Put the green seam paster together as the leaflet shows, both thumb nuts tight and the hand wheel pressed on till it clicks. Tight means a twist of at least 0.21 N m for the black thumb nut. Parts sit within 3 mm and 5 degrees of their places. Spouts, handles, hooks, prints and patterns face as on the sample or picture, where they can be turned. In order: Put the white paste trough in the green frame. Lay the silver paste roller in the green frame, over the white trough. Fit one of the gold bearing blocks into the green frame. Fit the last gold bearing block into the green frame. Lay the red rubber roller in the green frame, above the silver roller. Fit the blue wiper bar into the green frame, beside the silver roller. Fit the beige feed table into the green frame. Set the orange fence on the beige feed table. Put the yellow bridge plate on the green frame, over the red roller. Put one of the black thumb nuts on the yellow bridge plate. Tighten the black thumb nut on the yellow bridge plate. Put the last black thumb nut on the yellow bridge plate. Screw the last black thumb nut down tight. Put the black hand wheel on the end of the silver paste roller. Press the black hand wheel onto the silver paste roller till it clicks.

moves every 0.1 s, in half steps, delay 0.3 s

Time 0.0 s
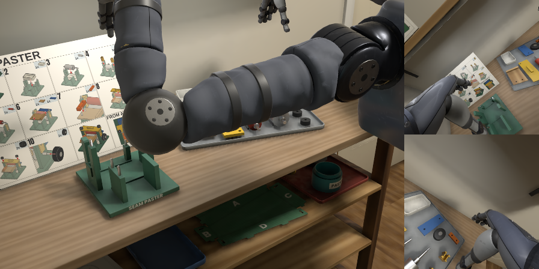C529 R549594583500600500451500587096t515488623i521606624m504606625r487607622l472604602e636577568 L464568476500600500549500413096t515512623i521394624m504394625r487393622l472396602e482576398

hold
B497500504
B488500515
B477499530
R501494489 L503496489 B466499545
L502496485 B457498555
R500496494 B449497564
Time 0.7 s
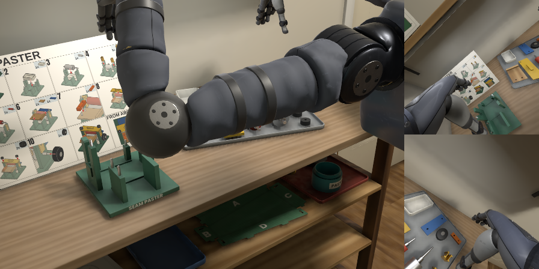C529 R545595577500600499448501585096t515488623i521606624m504606625r487607622l472604602e633577564 L465569466500600499552499415096t515512623i521394624m504394625r487393622l472396602e487576387

L503498497 B445497570
B444496571
B444496570
B447497566
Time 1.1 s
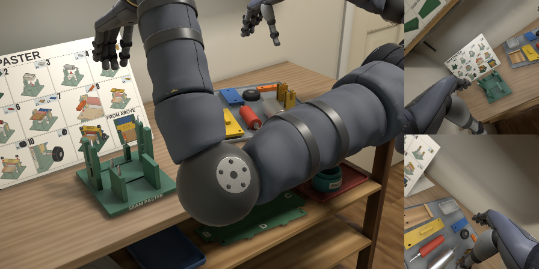C529 R533594543500600500433500574096t515488623i521606624m504606625r487607622l472604602e621577548 L476569418500600500568500426096t515512623i521394624m504394625r487393622l472396602e512576347

B453497558
B461498550
B470499537
L496502507 B481499522
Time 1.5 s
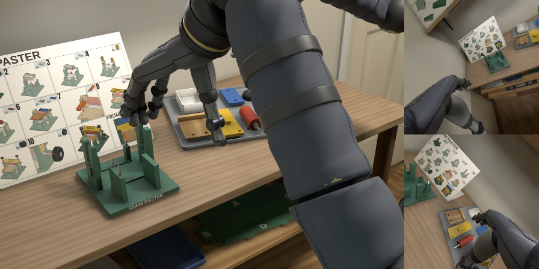C529 R529594505500600500419500559096t515488623i521606624m504606625r487607622l472604602e613577528 L499568371500600501581500442096t515512623i521394624m504394625r487393622l472396602e547576310

R498504507 B493499511
R498504509 L494502510 B505500508
L494502508 B519500517
B531500531
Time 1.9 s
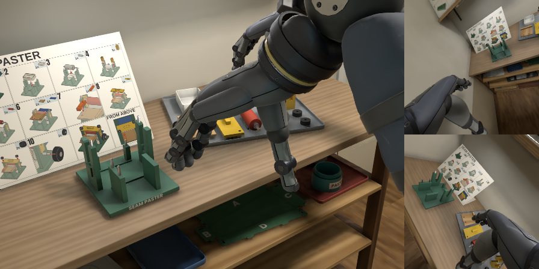C529 R530593490500600500415499552096t515488623i521606624m504606625r487607622l472604602e612577520 L510568355500600501586501448096t515512623i521394624m504394625r487393622l472396602e563576297

R493502498 L493504498 B542501543
L495504497 B551502553
R495502497 L497502497 B558503559
R496502499 B562503561
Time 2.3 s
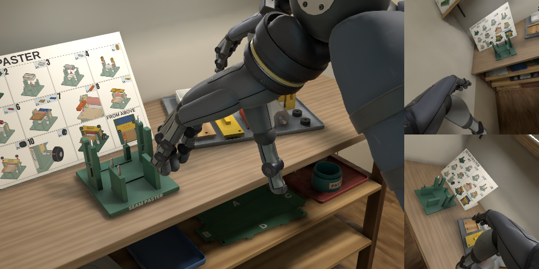C529 R513594487500600500411500545096t515488623i521606624m504606625r487607622l472604602e593577523 L503568351500600500589500455096t515512623i521394624m504394625r487393622l472396602e561576296

B563504562
B561504560
B557503555
B550502546
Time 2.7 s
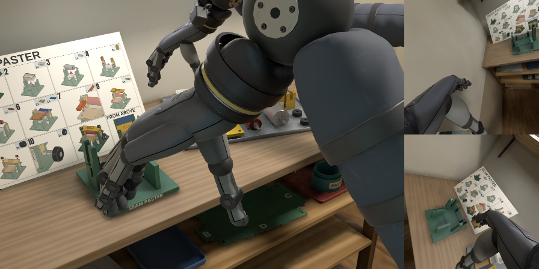C529 R475594472500600500404500529096t515488623i521606624m504606625r487607622l472604602e548577522 L491568336500600500596500472096t515512623i521394624m504394625r487393622l472396602e558576293

R504498501 B540502539
L505496503 B528501529
R507496502 B516501515
L507496502
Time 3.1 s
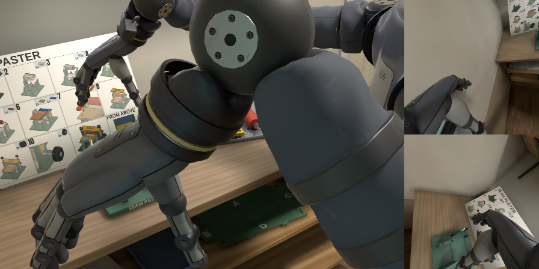C529 R447594455500600500401500514096t515488623i521606624m504606625r487607622l472604602e512577515 L482569323500600500599500486096t515512623i521394624m504394625r487393622l472396602e556576290

hold
R505498503
hold
hold
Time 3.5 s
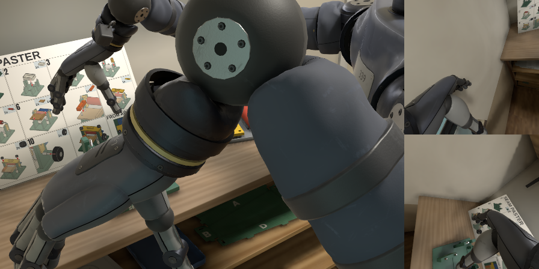C529 R443594451500600500401500511096t515488623i521606624m504606625r487607622l472604602e506577513 L482568320500600500599500489096t515512623i521394624m504394625r487393622l472396602e556576289

hold
hold
hold
hold
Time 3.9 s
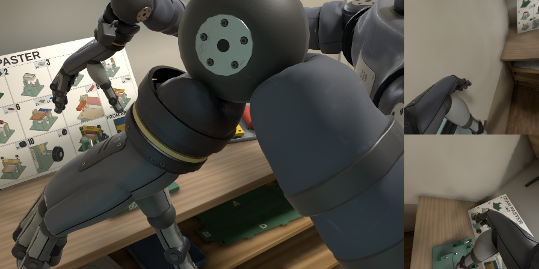C529 R443594451500600500401500511096t515488623i521606624m504606625r487607622l472604602e506577513 L482569320500600500599500489096t515512623i521394624m504394625r487393622l472396602e555576290

L500496500
R500502500e501496502 L500490500e500490500
Re503494503 L500484500e500486500
Re503492503 L501480502e500482500
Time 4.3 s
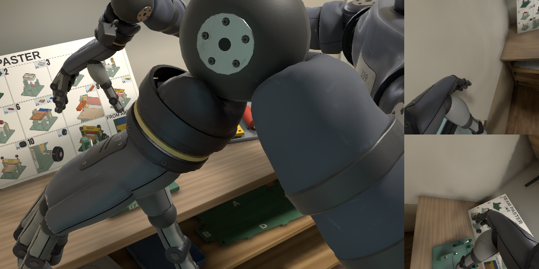C529 R443594451500600500401500511096t515488623i521606624m504606625r487607622l472604602e506577513 L482568320500600500599500489096t515512623i521394624m504394625r487393622l472396602e555575290

Re503490503 L501478502e500480500
Re503490503 L500474500e500476500
Re505486505 L500470500e500470500
Re505484505 L500466500e500466500
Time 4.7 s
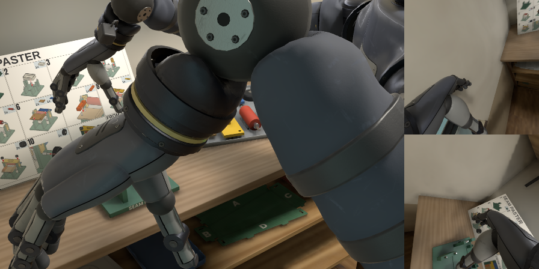C529 R443594452500600500401500511096t515488623i521606624m504606625r487607622l472604602e507575514 L482564321500600500599500489096t515512623i521394624m504394625r487393622l472396602e555571290

Re505484505 L502462499e500464500
Re505486503 L502460499e500462500
Re505484503 L500458500e502458499
Re507484502 L500458500e502456499
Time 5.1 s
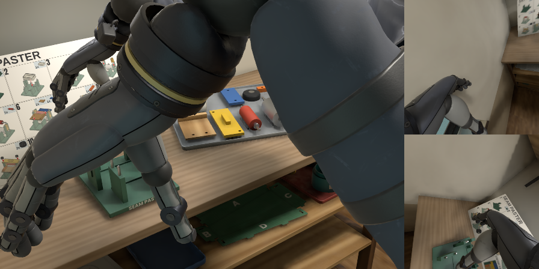C529 R443594452500600500401500511096t515488623i521606624m504606625r487607622l472604602e508572515 L482556320500600500599500489096t515512623i521394624m504394625r487393622l472396602e555564290

Re507480504 L501456502e502456499
Re507478504 L501456502e500456500
Re507480502 L500456500e500456500
Re507480502 L500458500e500458500
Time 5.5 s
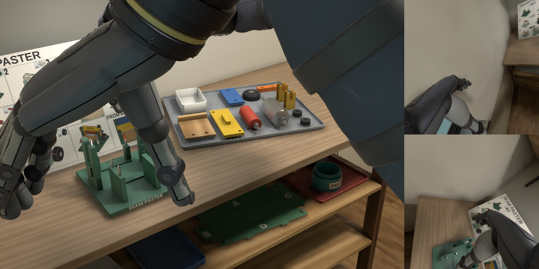C529 R443594451500600500401500511096t515488623i521606624m504606625r487607622l472604602e509568515 L482547320500600500599500489096t515512623i521394624m504394625r487393622l472396602e556554289

Re507480502 L500460500e500460500
Re507480502 L500460500e500460500
Re506480500 L500462500e500462500
Re506480500 L501466502e500468500
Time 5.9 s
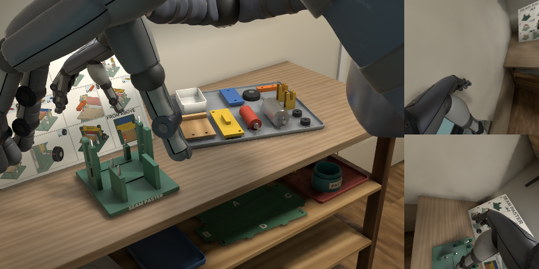C529 R443594452500600500401500511096t515488623i521606624m504606625r487607622l472604602e510563516 L482537320500600500599500489096t515512623i521394624m504394625r487393622l472396602e556545289

Re506480500 L501470502e498472501
Re506480500 L500474500e498476501
R500498500e506484500 L500478500e498480501
Re504488499 L500482500e500484500
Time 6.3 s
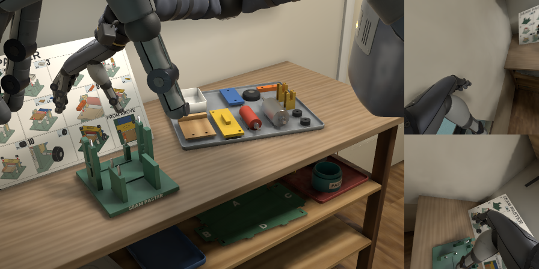C529 R443594452500600500401500511096t515488623i521606624m504606625r487607622l472604602e512559516 L482530321500600500599500489096t515512623i521394624m504394625r487393622l472396602e556537289

L500486500
Re502496499 L500490500e500490500
hold
hold
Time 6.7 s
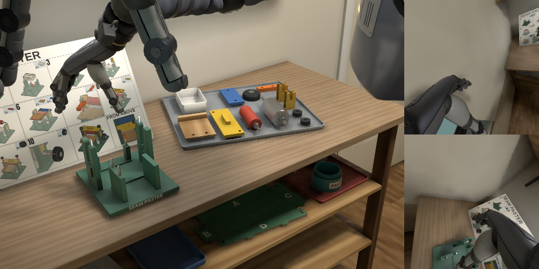C529 R443594452500600500401500511096t515488623i521606624m504606625r487607622l472604602e513556516 L482526321500600500599500489096t515512623i521394624m504394625r487393622l472396602e555534290

hold
hold
hold
Rr500499500
Ri501500500m501500500r500480501l501492504
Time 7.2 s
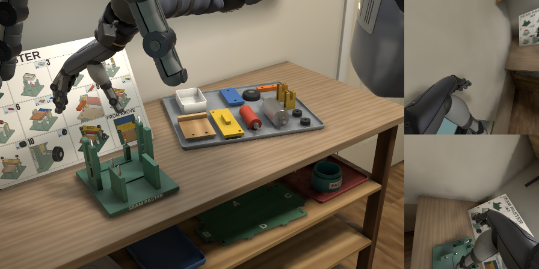C529 R443594451500600500401500511096t515488623i521606624m504606625r487607622l472604602e513556516 L482526320500600500599500489096t515512623i521394624m504394625r487393622l472396602e555533290

Ri502500500m502500500r501448487l503463506
Ri502500500r502437457l507439486
Rr502458447l506446460
Rr502486460l505473456
Rr501499487l501496473
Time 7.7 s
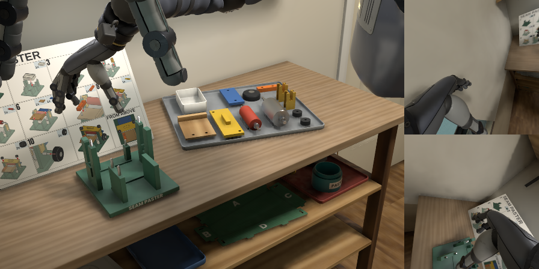C529 R443594451500600500401500511096t515488623i523605624m506606625r489545595l476552600e513556516 L482526320500600500599500489096t515512623i521394624m504394625r487393622l472396602e555533290

Rr500500498l500500491
R500494500t500504501i501494501m500496500r500500497l500501495
R501470502m500495500l500500496
R501444504t500504501i500496501m500495500
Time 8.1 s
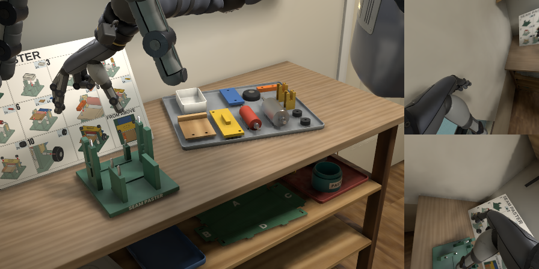C529 R443594452500600500401500511096t515488623i523605624m506606625r490540569l479539563e513556516 L482526320500600500599500489096t515512623i521394624m504394625r487393622l472396602e555533290

R506436515500498500500t500506501i500498500m500499500
R513446532t500502500i499500500m500498500
R519474555500496500500i500500499
R527504576500494500500i500501500e542498569
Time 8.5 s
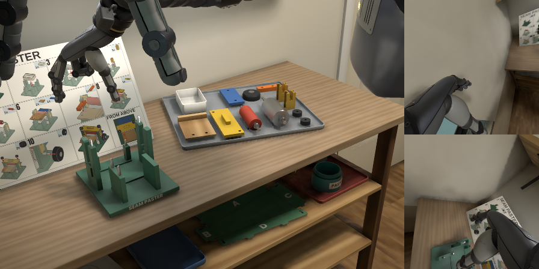C529 R444585453500600500401500511093t515493624i524600626m506601625r490540566l479539560e512552517 L482526320500600500599500489096t515512623i521394624m504394625r487393622l472396602e555533290

R532528587499492498500e557506578
R534536592499492498500e567510579
R534540594500492500500e574508575
R534540592500492500500e577504570
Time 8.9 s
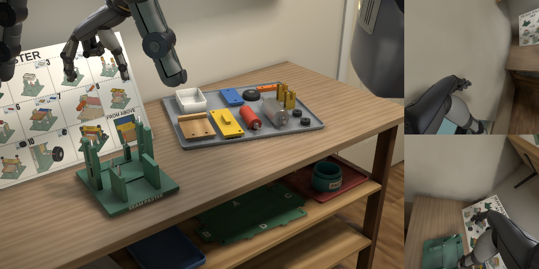C529 R449584468500600500400500507091t515494624i524600625m506600625r490540566l479539560e520551531 L482526320500600500599500489096t515512623i521394624m504394625r487393622l472396602e555533290

R534542592500492500500e580498565
R534542592500492500500
R534540592500492500500
R534540592500492500500
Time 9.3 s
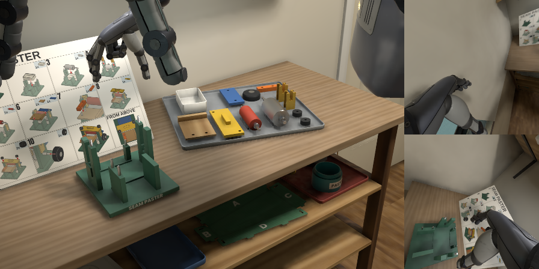C529 R456593488500600500400500500091t515494624i524600625m506600625r490540566l479539560e537552547 L482526320500600500599500489096t515512623i521394624m504394625r487393622l472396602e555533290

R532542595500492500500
R532542595500492500500
R534540592500492500500
R534540592500494500500
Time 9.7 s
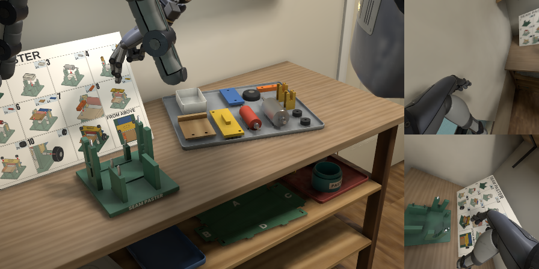C529 R463602509500600500400500494091t515494624i524600625m506600625r490540566l479539560e554550557 L482526321500600500599500489096t515512623i521394624m504394625r487393622l472396602e555533290

R534542592499494498500
R534542592499492498500
R534540592500492500500
R534540594500492500500
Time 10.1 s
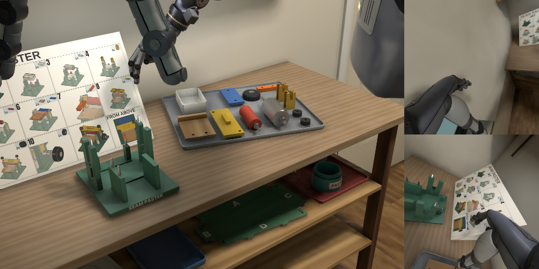C529 R471611529500600500401500489091t515494624i524600625m506600625r490540566l479539560e567545562 L482526321500600500599500489096t515512623i521394624m504394625r487393622l472396602e555533290

R534542594500492500500
R534542592501492502500
R534542592500492500500
R531542591500492500500
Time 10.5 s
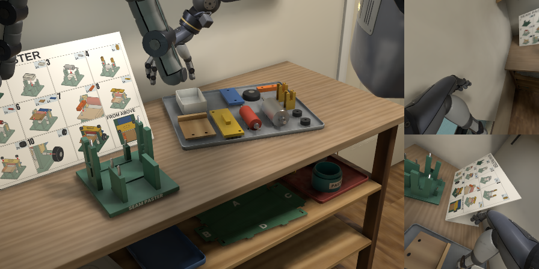C529 R478620550500600500402500483091t515494624i524600625m506600625r490540566l479539560e574541563 L482526321500600500599500489096t515512623i521394624m504394625r487393622l472396602e555533290

R527546578500492500500
R523550560502494499500e488524495
R513544534502496499500
R504534514
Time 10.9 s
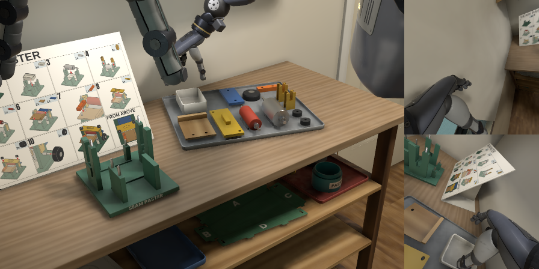C529 R485629569500600499403500477091t515494624i524600625m506600625r490540566l479539560e576544563 L482526321500600500599500489096t515512623i521394624m504394625r487393622l472396602e555533290

R501530502
R500526500
R500514500
hold
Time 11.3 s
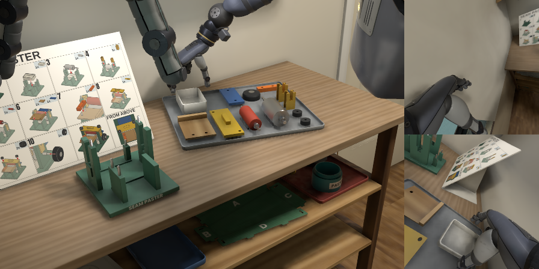C529 R486638574500600500403500476091t515494624i524600625m506600625r490540566l479539560e573549562 L482526321500600500599500489096t515512623i521394624m504394625r487393622l472396602e555533290

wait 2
R500502500
R500504500
R499508498
R499510498
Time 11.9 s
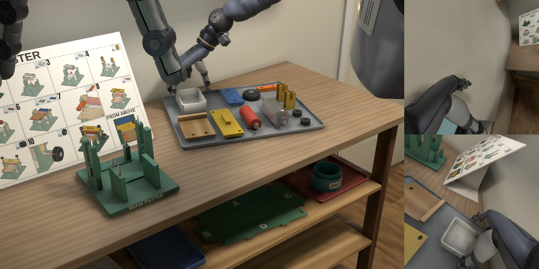C529 R486640574500600500403500476091t515494624i524600625m506600625r490540566l479539560e573550561 L482526321500600500599500489096t515512623i521394624m504394625r487393622l472396602e555533290

R500510500
R500510500
R502512499
R502512499
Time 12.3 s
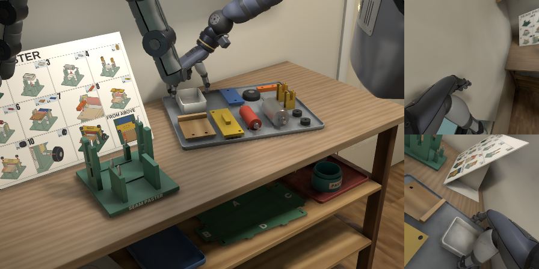C529 R486642574500600500403500476091t515494624i524600625m506600625r490540566l479539560e572552561 L482526321500600500599500489096t515512623i521394624m504394625r487393622l472396602e555533290

R500510500
R500510500
R500512500
R500512500
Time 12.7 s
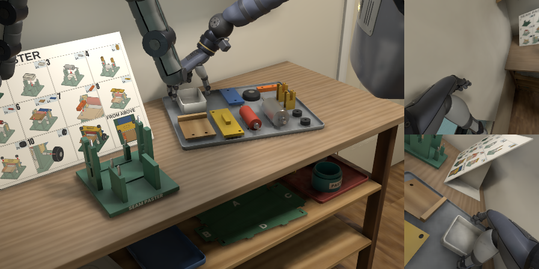C529 R486644574500600500403500476091t515494624i524600625m506600625r490540566l479539560e571553560 L482526321500600500599500489096t515512623i521394624m504394625r487393622l472396602e555533290

R500508500
hold
hold
Rt500501500m500499500
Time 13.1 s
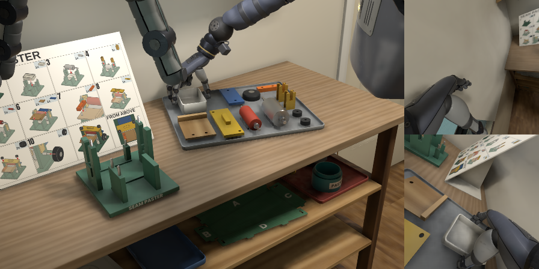C529 R486647574500600500403500476091t515494624i524600625m506600625r490540566l479539560e571555559 L482526321500600500599500489096t515512623i521394624m504394625r487393622l472396602e555533290

Rt500506500i500495500m500495500
hold
Rt500506500i500496500m501495500
Rt500506500i500496500m501495500
Rt500506500i500496500m500495500
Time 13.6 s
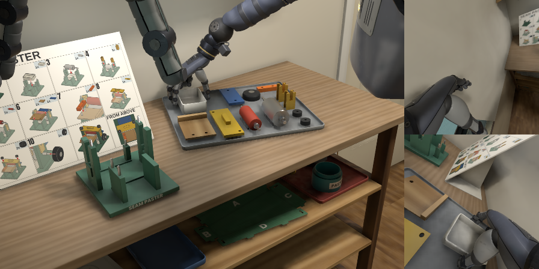C529 R486647574500600500403500476082t515499624i523596626m506596625r490540566l479539560e571555559 L482526321500600500599500489096t515512623i521394624m504394625r487393622l472396602e555533290

Rt500506500i500496500m500495500
Rt500501500i500496500m500499500
Rt500504500i500499500m500499500
Rt500510501i500497501m500496500r500500498l500500499
Rt500516500i500495500m500493499r500500497l501500497
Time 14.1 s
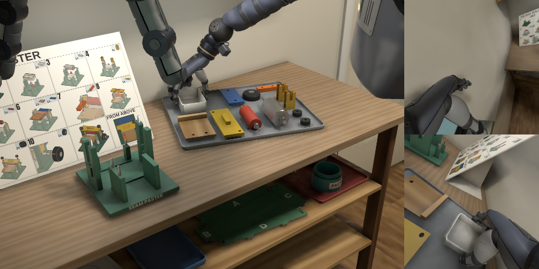C529 R486647574500600500403500476073t515504624i524591625m506591625r490540566l479539560e571555559 L482526321500600500599500489096t515512623i521394624m504394625r487393622l472396602e555533290

R500482500t500516500i500493501r500500497
R500456500m500492499r500500497l501501497
R495430489500504500500i499493500r500500497l501500497
R491416474500510500500r500500497
R484426457500516500500r500500497l500500498
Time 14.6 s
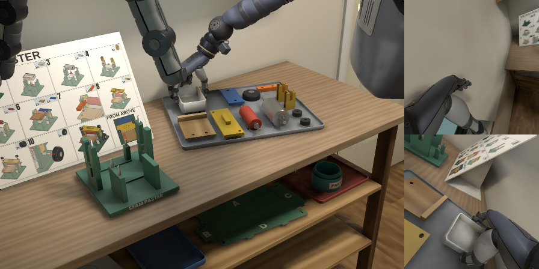C529 R486641574500600500403500476071t515506625i524591626m507591625r490540562l479539556e572552561 L482526321500600500599500489096t515512623i521394624m504394625r487393622l472396602e555533290

R478448442500520500500
R473462431498524501500r500501497l500501498
R472470427498526501500
R472476427498528499500
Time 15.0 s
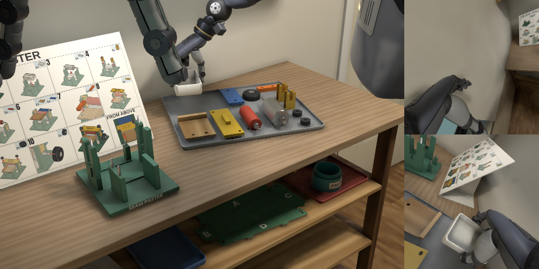C529 R483627565500600501401500486070t515506625i523591625m507591625r490540559l479539554e576542564 L482526320500600500599500489096t515512623i521394624m504394625r487393622l472396602e555533289

R468476422500530500500t501515500r499501499l500501499 L502500499
R464472414500532500500
R463470409500534500500
R460468407500536500500r500501499l500501499
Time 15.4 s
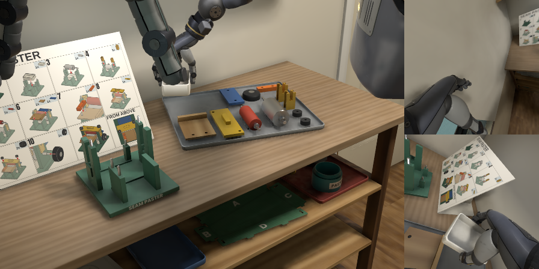C529 R477622548501600500400501506070t515505625i523591625m507591625r490541557l479540552e573542563 L482526321500600500599500489096t515512623i521394624m504394625r487393622l472396602e555533290

R460470407501536502500
R463470409500534500500
R465472408500534500500
R465472408500534500500
